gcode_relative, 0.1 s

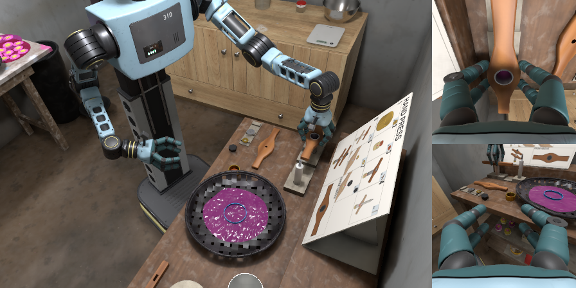R 306 -146 881, 66 71 -24, 73 -68 0, 55, tips 19 -36 131, 19 35 131, -19 35 131, -19 -36 131. L 602 236 892, 0 -1 -100, -95 -32 0, 44, tips 19 30 130, 19 -31 131, -19 -32 131, -19 31 131. Base. Camera 1025 -522 1745, -55 42 -72, 67 74 -8

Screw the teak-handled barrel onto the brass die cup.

T1 G91 G1 X0.0 Y0.0 Z0.0 A0.0 B0.0 C0.0 S55.6
T2 G91 G1 X-0.8 Y-1.7 Z10.7 A0.0 B0.0 C0.5 S29.4
